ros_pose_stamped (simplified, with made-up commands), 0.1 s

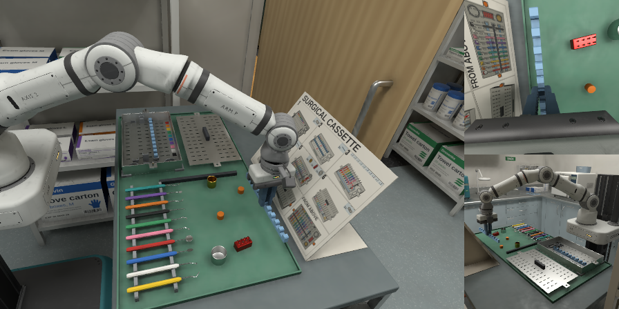R 736 -228 72, 1 -1 -100, -100 -5 -1, 11. Base. Camera 436 -720 640, 29 75 -60, 95 -29 10
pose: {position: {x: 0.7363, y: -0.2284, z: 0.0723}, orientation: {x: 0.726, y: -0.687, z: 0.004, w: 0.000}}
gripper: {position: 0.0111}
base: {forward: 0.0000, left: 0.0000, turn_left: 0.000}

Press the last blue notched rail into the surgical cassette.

pose: {position: {x: 0.7065, y: -0.1903, z: 0.0891}, orientation: {x: 0.723, y: -0.690, z: 0.003, w: 0.000}}
gripper: {position: 0.0001}
